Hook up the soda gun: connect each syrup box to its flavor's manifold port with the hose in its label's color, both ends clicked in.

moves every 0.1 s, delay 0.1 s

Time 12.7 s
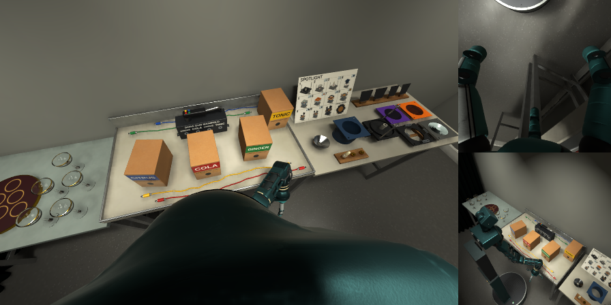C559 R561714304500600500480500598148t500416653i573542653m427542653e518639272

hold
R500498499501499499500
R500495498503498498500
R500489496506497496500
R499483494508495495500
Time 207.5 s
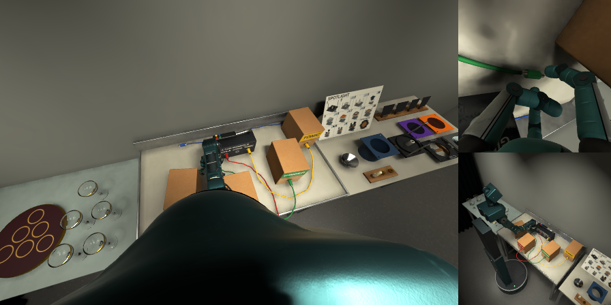C559 R465708346449586496414449493039t500530606i523513652m477514653e491638283

R500512502
hold
R499501500
hold
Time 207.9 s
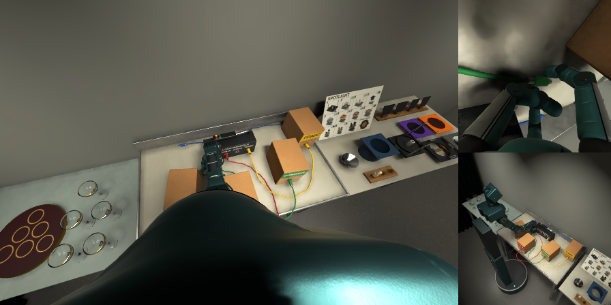C559 R465712347448586497415448494039t500529606i523513652m477514653e491636285

R500500500
Ri491495500m509495500
Ri486492498m514492497
Ri486492497m515491496
Ri485491494m516491493
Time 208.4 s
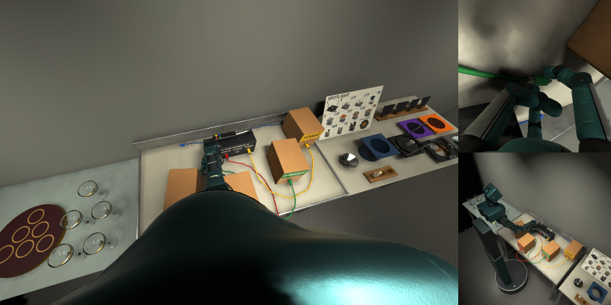C559 R465712347448586497415448494031t500530606i518510652m482510653e490636285

Ri484491492m516491492
Ri483490492m517490491
Rm516491492
hold
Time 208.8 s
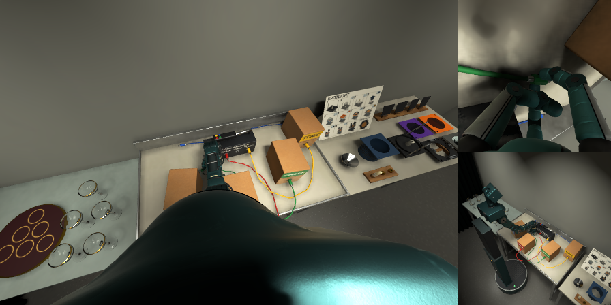C559 R465711347448585497415448494024t500530606i515508652m487507652e490636285

hold
Rm516491491
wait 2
R500500499500502500500
R501498498500504500500
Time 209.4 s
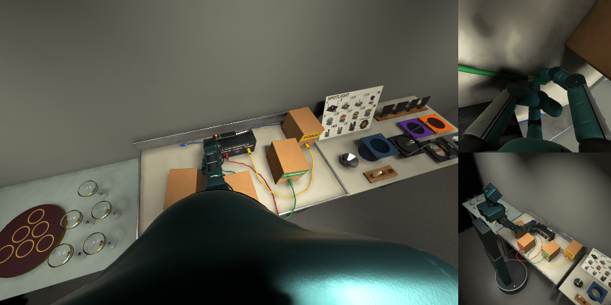C559 R465711347448585497415448494024t500530606i514508653m487507652e490636285

R501494497500508500500
R502491496500511501500
R502489496500514502500
R504489497500517502500
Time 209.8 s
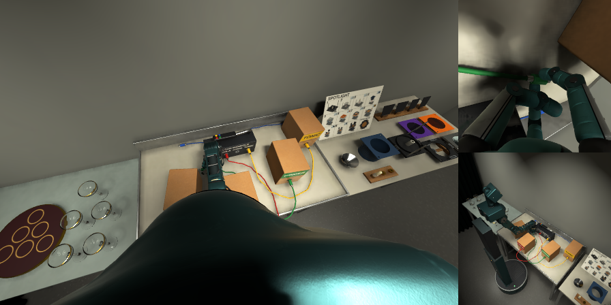C559 R466708346447585506416447508024t500529606i514508653m487507652e492639280

R505490499500518501500
R506492500500518501500
R506493501500518501500
R507494501500518501500
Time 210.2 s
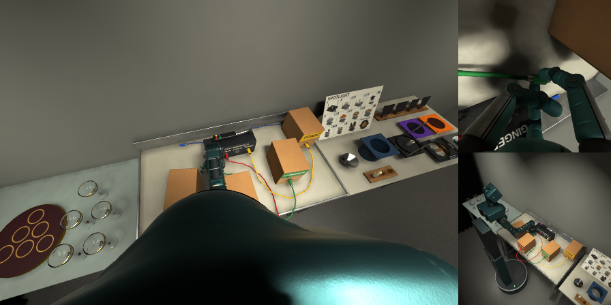C559 R468704346449584519421446528024t500530606i514508653m487507652e493641276

R507495501500518500500
R508495501500517500500
R508495502500517500500
R508496502500518500500
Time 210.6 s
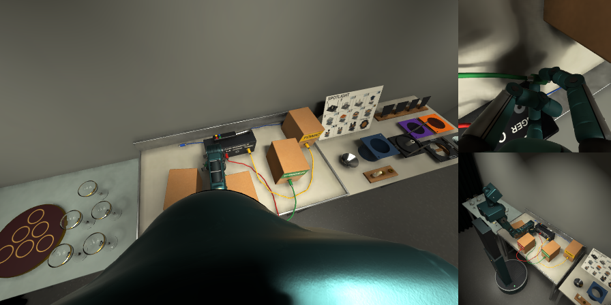C559 R471702347456584532431445548024t500529606i514508653m487507652e494642272

R508496503500518500500
R509496503499518500500
R509496503499518500500
R510496503499518499500
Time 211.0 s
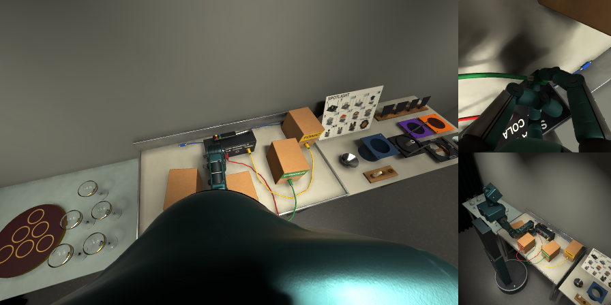C559 R476700349468584543449446567024t500530606i514508653m487507652e494643270

R510497503499517499500
R510498502499517500500
R510499502499515500500
R509500501499513499500
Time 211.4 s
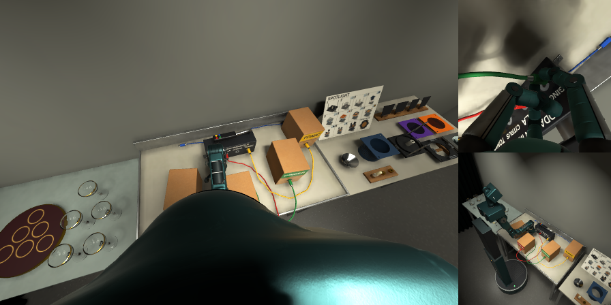C559 R480699350479585548466447578024t500529606i514508653m487507652e494643270

R506500501499509499500
R503501501499506500500
R502500500
R501500500
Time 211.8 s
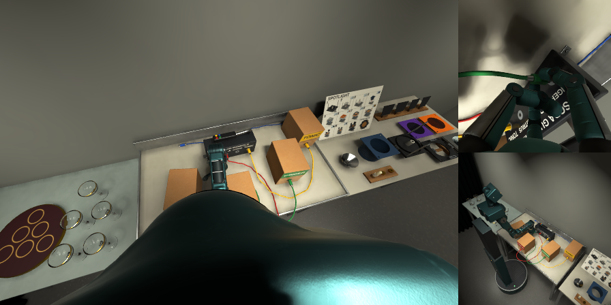C559 R483699350485586549475449582024t500530606i514508653m487507652e494643271

hold
hold
R499502503499500499500
R498504505498500499500
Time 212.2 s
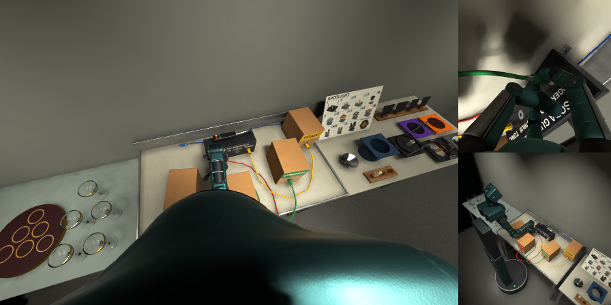C559 R483699350485586549475449582024t500529606i514508653m487507652e494643271

R498503507498500500500
R498502508
R498500509
R498500508
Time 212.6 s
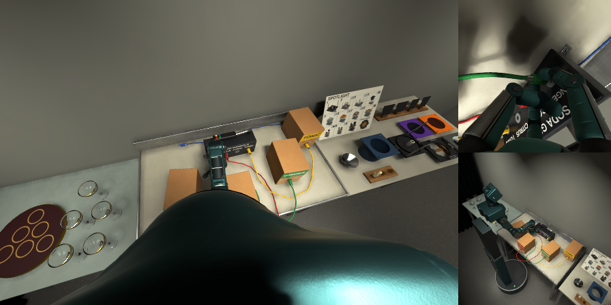C559 R482701353486587547475451583024t500530606i514508653m487507652e494641275

R498500507
R497499508
hold
hold
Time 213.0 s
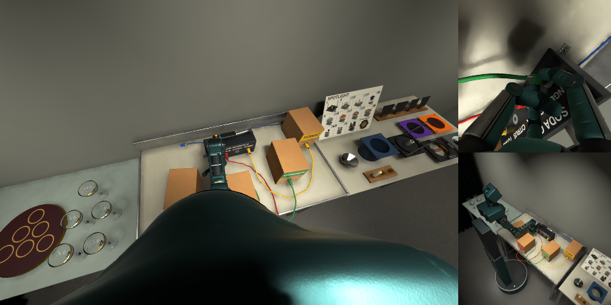C559 R481701356486587547475451584024t500529606i514508653m487507652e493640279

R499500505500500500500
hold
hold
R496499512
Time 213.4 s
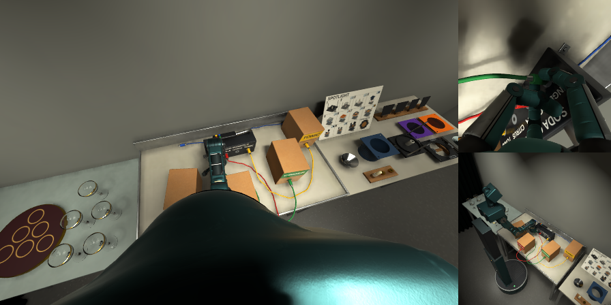C559 R481701356486587546475452584024t500530606i514508653m487507652e493640279

R494499519
R494498518
R495498515
R498499507
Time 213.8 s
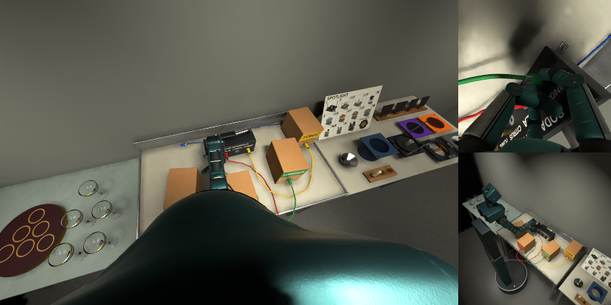C559 R480701359486588546475452584024t500529606i514508653m487507652e492638284

R500499501502500500500
R501500497
R501500494
hold
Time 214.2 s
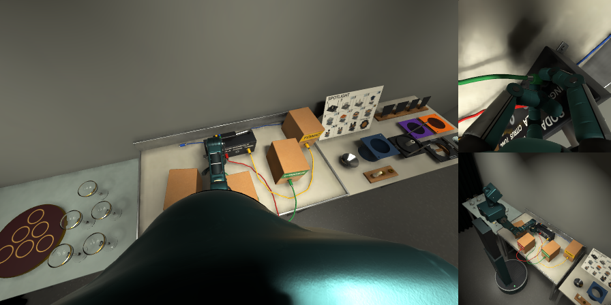C559 R481701357486587547475451583024t500530606i514508653m487508652e493639279

R501500495
hold
hold
Ri502501499m498501499
Ri510506499m490505498
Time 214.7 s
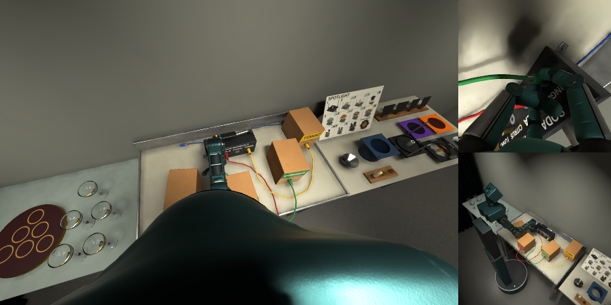C559 R481701356486587548475450583024t500529606i514508653m487508653e493640278

hold
Ri511506499m490506498
Ri505503500m494504501
Ri501500500m498501502
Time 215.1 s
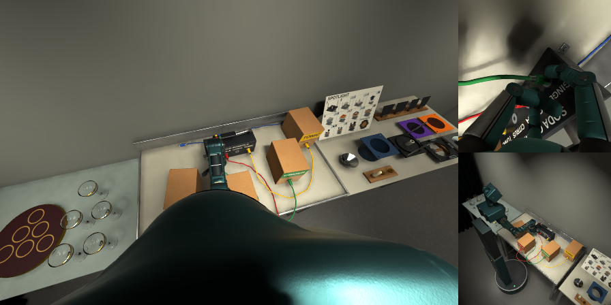C559 R481701356486587547475451583040t500530606i525514652m477513650e493640278

R500500501
hold
hold
hold
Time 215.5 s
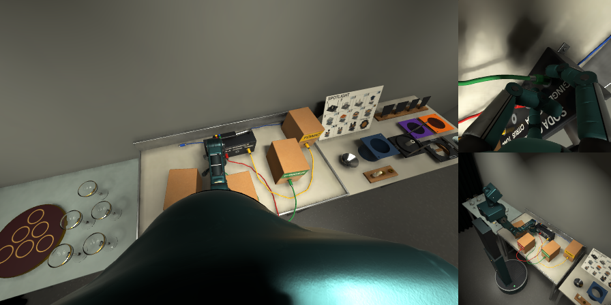C559 R481701356486587547475451584040t500529606i524514652m476514652e493640278

hold
hold
R500497499502500500500
R500492498505500501500
R500484496508499501500
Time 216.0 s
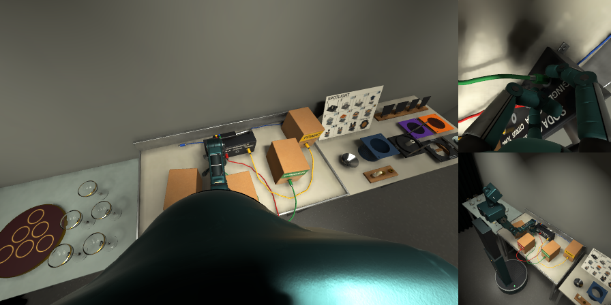C559 R481700356486587548475450583040t500530606i524514652m476514652e493640277

R498476495511498502500
R494469495512494502500
R489465498511489502500
R480462502509485501500
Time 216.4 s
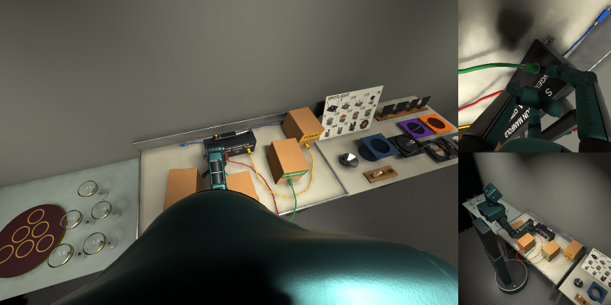C559 R479688354480577561472436571040t500529606i524514652m476514652e494644267

R471463506506483501500
R462470509505482501500
R455480511503481501500
R451489510500481501500
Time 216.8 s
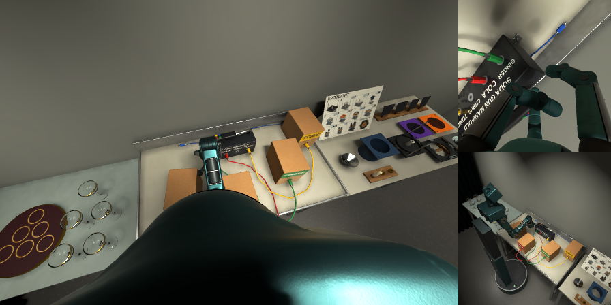C559 R467674356466571561458430558040t500530606i524514652m476514652e492643270

R450494510497482501500
R455501508496485500500
R462505506496488500500
R474506503496492499500
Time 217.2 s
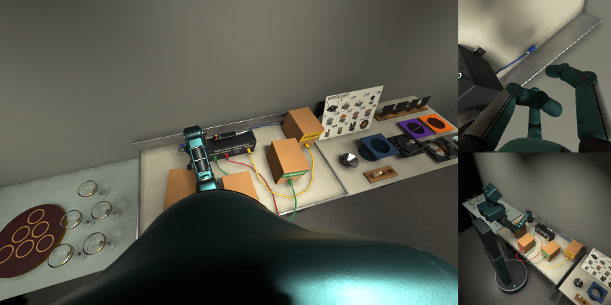C559 R446672360451572548445431547040t500530606i524514652m476514652e485638281

R485504501496496499500
R493502500
hold
hold
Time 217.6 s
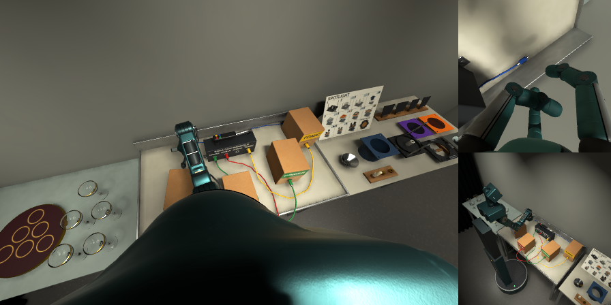C559 R438674361448575540440434546040t500529606i524514652m476514652e481634286

hold
B501500500
B510500500
B525500500
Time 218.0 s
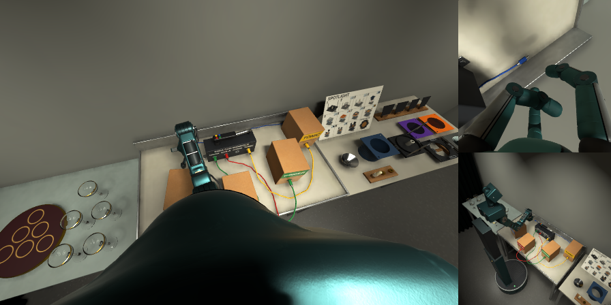C559 R438674361448575540440434546040t500530606i524514652m476514652e481634286

B539500502
B545500503
B543500503
B532500503
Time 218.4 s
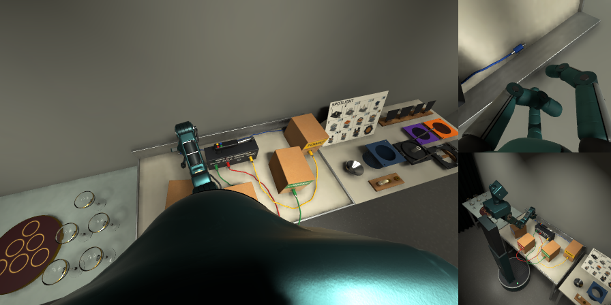C560 R438674360448575540440434546040t500529606i524514652m476514652e481634284

B515500502
hold
hold
hold
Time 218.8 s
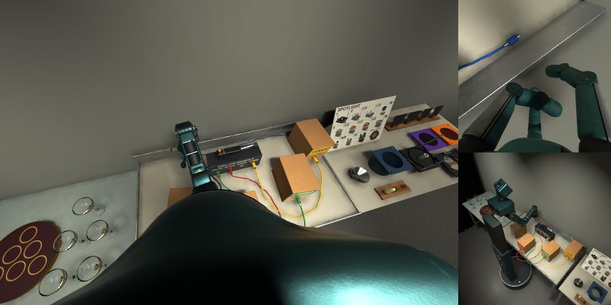C559 R438673361448575541440434546040t500530606i524514652m476514652e481634287

hold
hold
hold
hold
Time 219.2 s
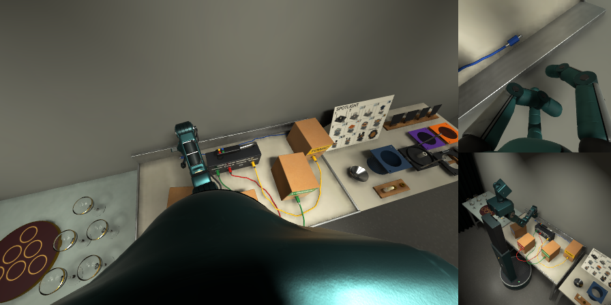C560 R438674360448575540440434546040t500529606i524514652m476514652e481634285

hold
hold
hold
R500505502e500504500
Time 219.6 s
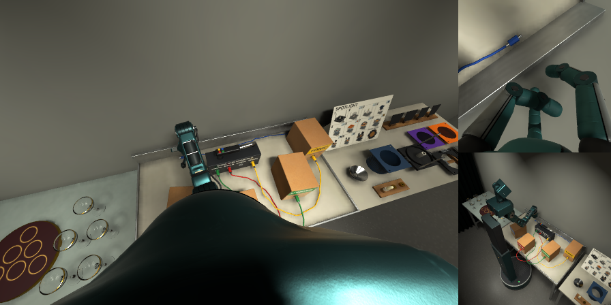C559 R438673361448575541440434546040t500530606i524514652m476514652e481634287

R500513502e500512500
R500520500e500519500
R500524499e500522499
R500525499e500522499
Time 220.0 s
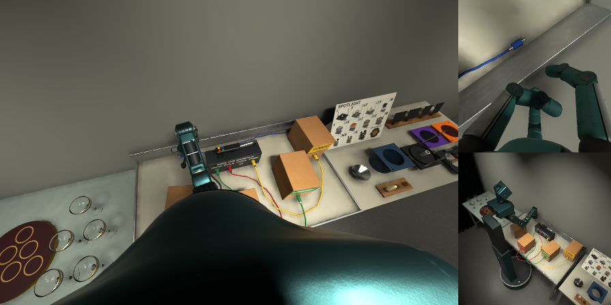C559 R438674361448575540440434546040t500530606i524514652m476514652e481633286

R500523500e500521500
R500521500e500521500
R500520500e500521500
R500515500e500520501
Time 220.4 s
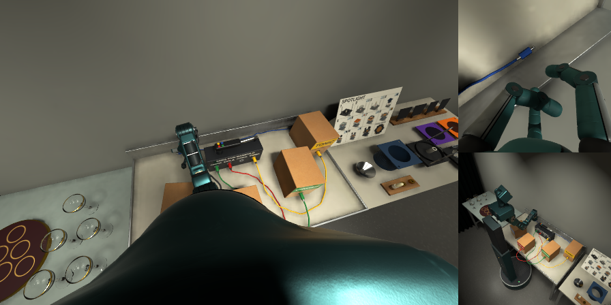C559 R438675361448575540440434546040t500529606i524514652m476514652e481633286

R500506500e499512502
hold
hold
hold
